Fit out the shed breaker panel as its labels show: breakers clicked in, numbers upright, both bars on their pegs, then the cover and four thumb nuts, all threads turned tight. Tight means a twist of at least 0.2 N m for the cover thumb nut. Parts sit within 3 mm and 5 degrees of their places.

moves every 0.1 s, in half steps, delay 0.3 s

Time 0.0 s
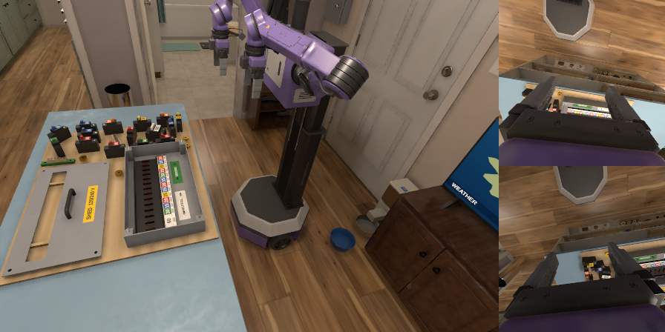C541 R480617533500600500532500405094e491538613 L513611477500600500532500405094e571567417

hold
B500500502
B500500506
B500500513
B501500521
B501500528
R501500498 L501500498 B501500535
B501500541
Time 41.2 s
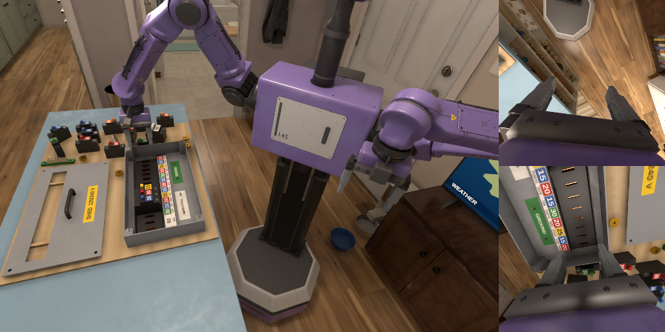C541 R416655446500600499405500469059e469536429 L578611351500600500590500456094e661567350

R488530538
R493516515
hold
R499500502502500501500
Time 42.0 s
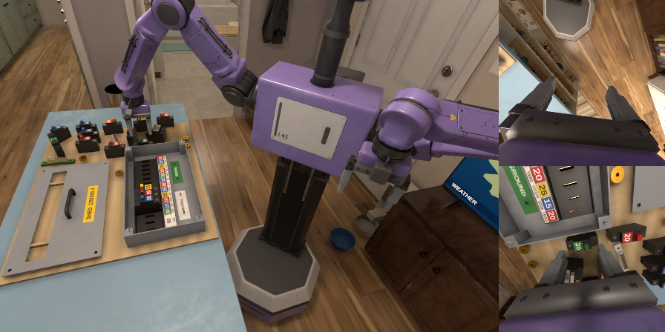C541 R409660466500600500405500470059e457541442 L578611351500600500590500456094e661567350

hold
R500526494
R501554492500498500500
R501570492
R499562496
R499538497
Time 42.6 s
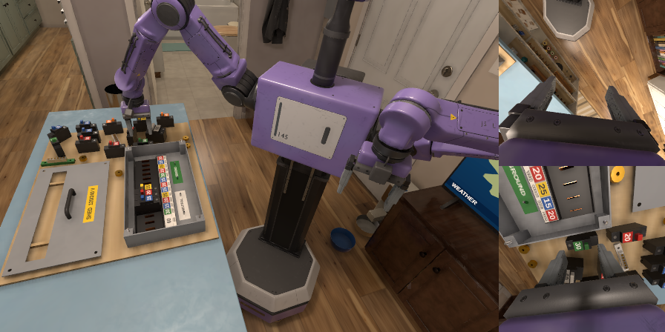C541 R409661466500600500405500470059e457541442 L578611351500600500590500456094e661567350

hold
R502502501
R502500501500500500460
R500500500500500500460
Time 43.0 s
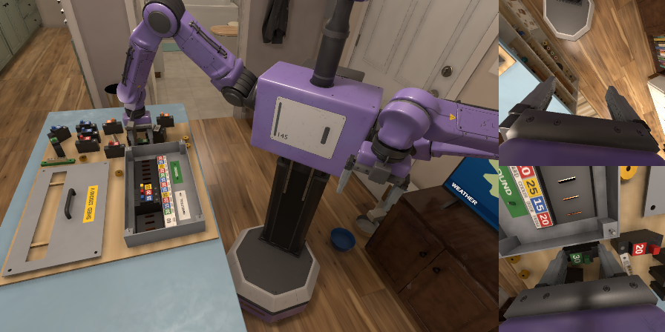C541 R409672465500600500405500469059e450547444 L577611351500600500590500456094e661567350

R498500499500500500460
R500500500500500500490
R500496500500500500490
R500470500500500500490
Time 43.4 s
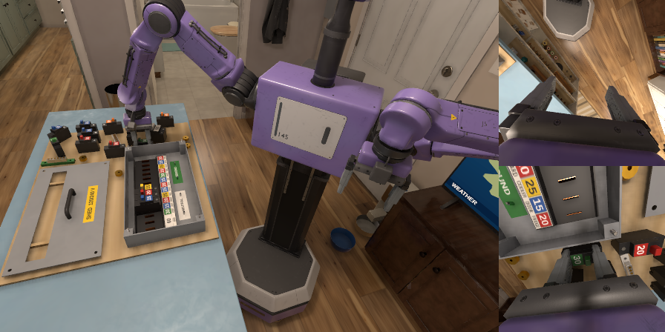C541 R409672465500600500405500469039e450547444 L578611351500600500590500456094e661567350

R500436500
R500390500
R504362493
R515370459
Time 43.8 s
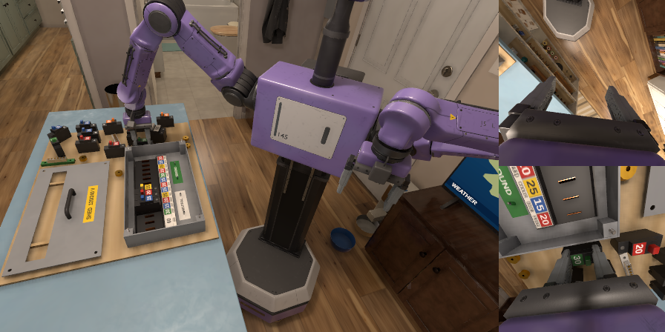C541 R409670465500600500405500469039e451546444 L577611351500600500590500456094e661567350

R529400415
R542444375
R546474353
R551494344
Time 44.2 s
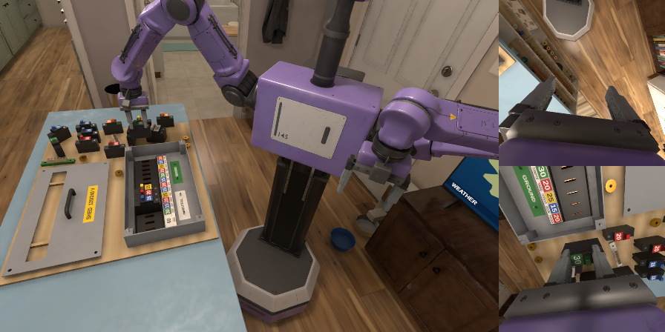C541 R410648461499600500405499469039e464536438 L578611352500600500590500456094e661567350

R554500343
R556502342e571510434
R556502342498498499500e570514438
R554502341e566518443
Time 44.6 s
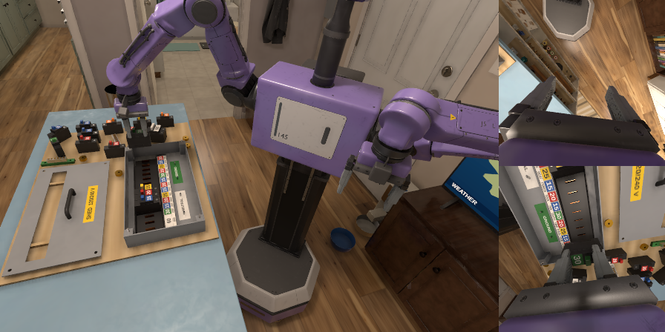C541 R418643436499600501405500469039e479533425 L577611351500600500590500456094e661567350

R553502340e560522450
R552504342e542518465
R552510349e521512479
R542524381e495508488
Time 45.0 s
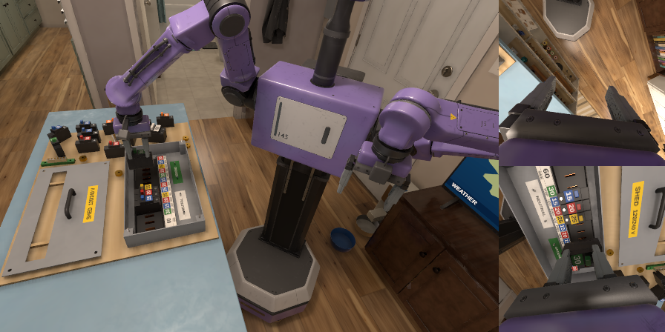C541 R428643409499600501405500468039e492535414 L577611351500600500590500456094e661567350

R528536419e484514484
R513532458
R505520483
hold
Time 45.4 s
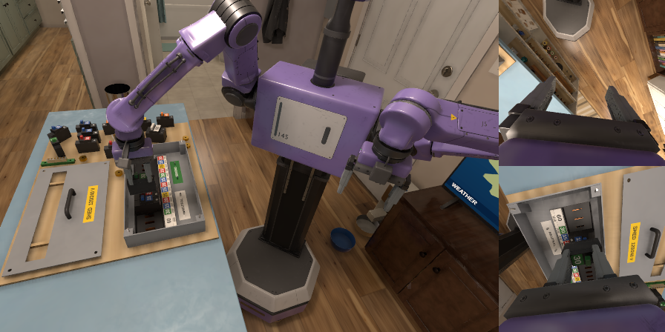C541 R436646385499600501405500468039e498538409 L578611351500600500590500456094e661567350

R502500501
hold
hold
hold
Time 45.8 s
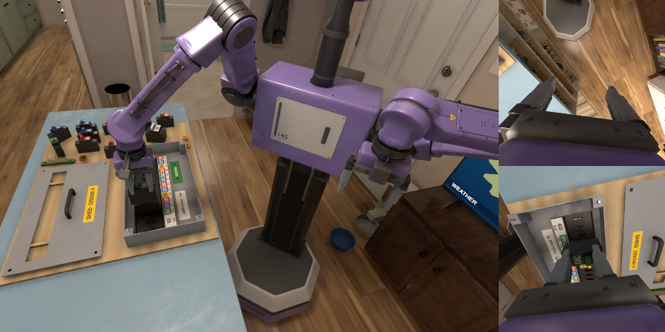C541 R437649382500600500405500468039e496540407 L577611351500600500590500456094e661567350

hold
hold
R501512498
R503528497
R503548497
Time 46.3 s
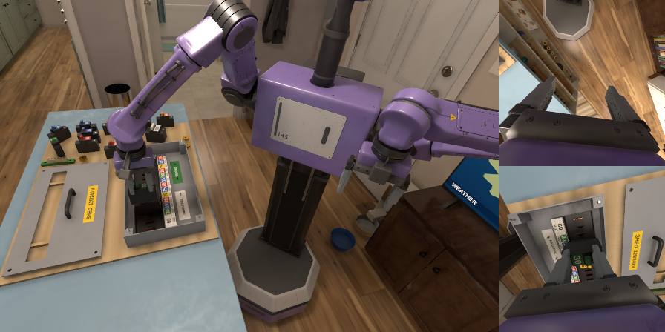C541 R437649382500600500405500468039e496540407 L577611351500600500590500456094e661567350

R501560498
R499568502
R499566502
R499556502
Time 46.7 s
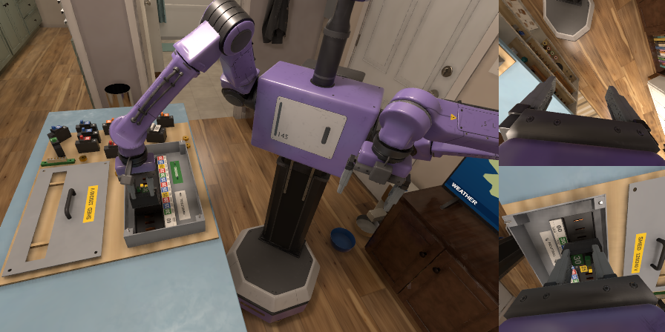C541 R437655381500600500405500468039e494541405 L577611351500600500590500456094e661567350

R499544502
R502536501
R502532501
R500530500
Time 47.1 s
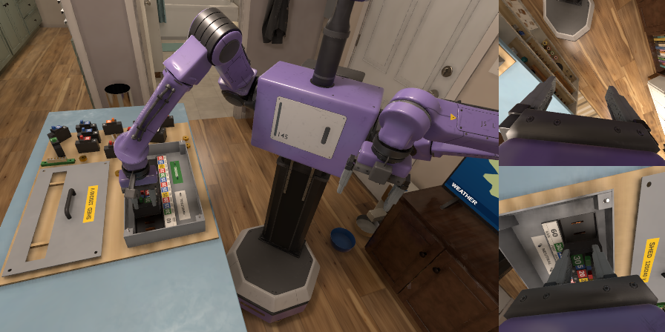C541 R437666382500600500405500468039e488546401 L577611351500600500590500456094e661567350

R498526499
R498526499
hold
hold
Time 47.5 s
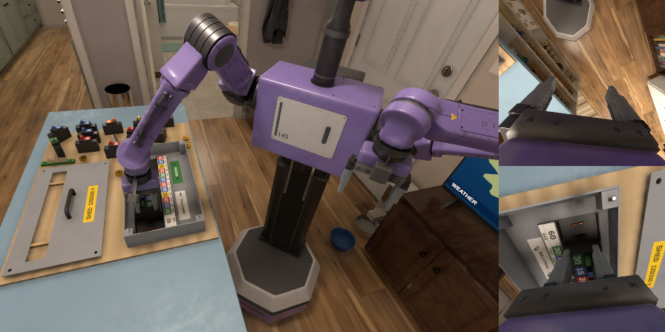C541 R437670382500600500405500468039e485549400 L578611352500600500590500456094e661567350

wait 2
R498514499
R498504499500500500519
R498502499
R502500501
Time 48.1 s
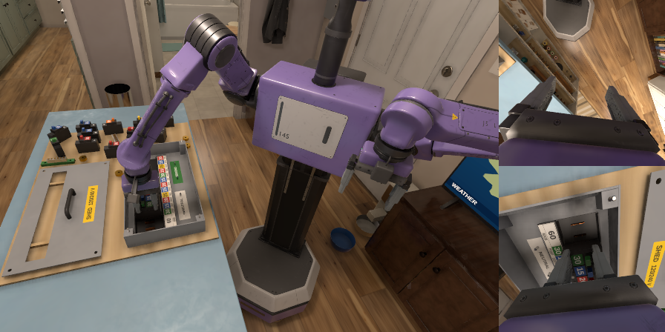C541 R437670382500600500405500468039e484549400 L578611352500600500590500456094e661567350

R504496501
R504490501
R502466501
R498442506
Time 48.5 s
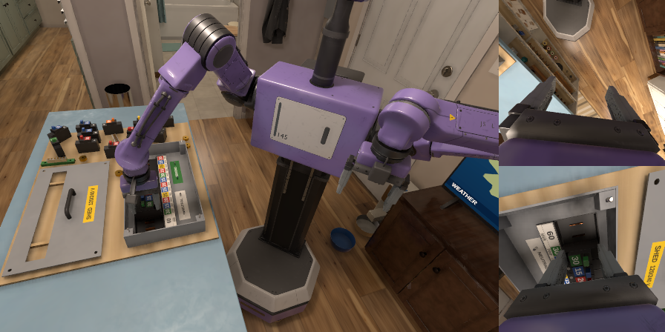C541 R437670382500600500405500468058e485549400 L577611351500600500590500456094e661567350

R490422537498504499500
R485424579501506498500
R477448621501510498500
R472476642501512498500
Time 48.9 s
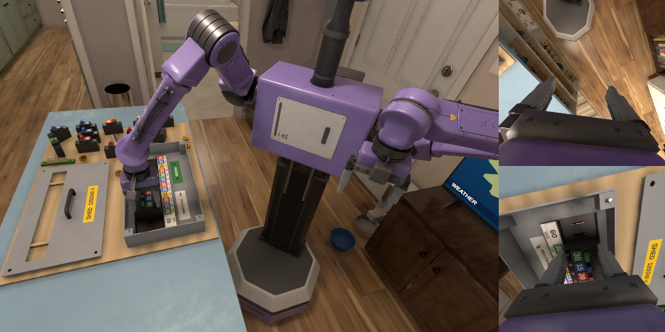C541 R437665382500600500405500468058e487546402 L577611351500600500590500456094e661567350

R468496654500512500500e464474554
R468502655502512501500e460480554
R470502656502512501500e455484555
R470500656502514501500
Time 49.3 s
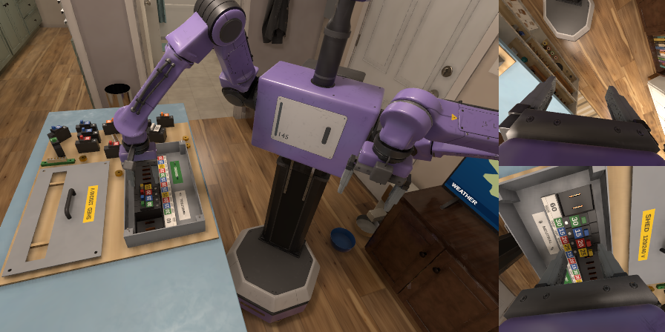C541 R434655399500600499404500473058e488537412 L578611351500600500590500456094e661567350

R470500656502514501500
R467500657502512501500
R467502657502512501500
R467502657502512501500
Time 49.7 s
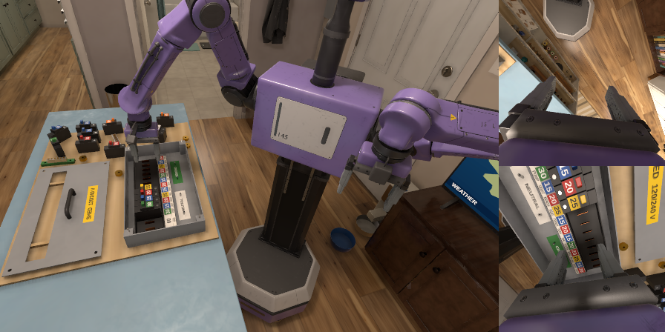C541 R428655426500600499402500480058e480534423 L577611351500600500590500456094e661567350

R469502658504514501500e444518550
R469500658504514501500e441528534
R469502658504512501500e436536530
R468508649502512501500e432542537
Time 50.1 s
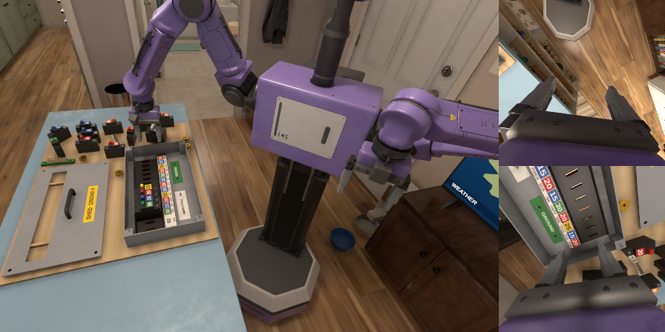C541 R423655453500600499401500488058e470533435 L577611351500600500590500456094e661567350

R475524618
R482534583502506501500
R491530541
R496514518
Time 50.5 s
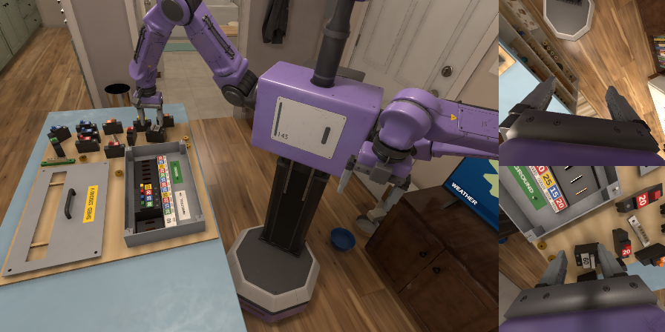C541 R417656479500600499400500495058e460539443 L577611351500600500590500456094e661567350

hold
hold
hold
hold
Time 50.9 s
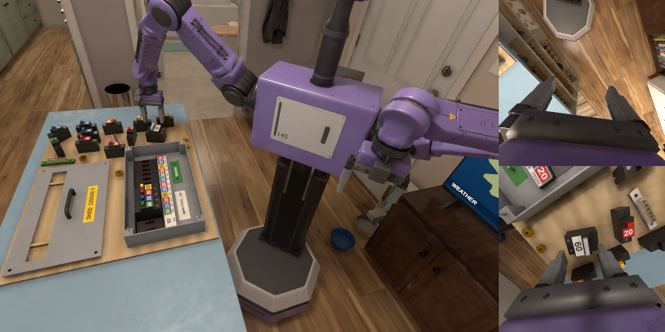C541 R415660490500600499400500498058e453543449 L577611352500600500590500456094e661567350

hold
hold
hold
hold
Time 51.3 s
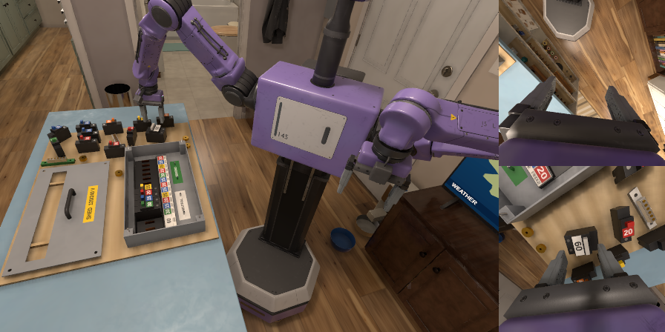C541 R415660490500600500400500498058e453543448 L577611351500600500590500456094e661567350

R498528499
R498556499
R498572499
R497562501
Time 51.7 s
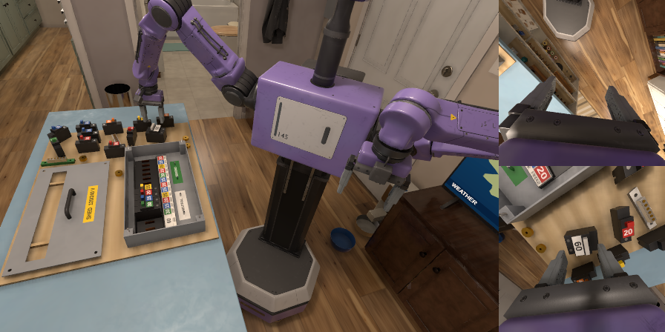C541 R415660490500600500400500498058e453543448 L577611351500600500590500456094e661567350

R500538500
hold
R503502499
R503502499500500500460
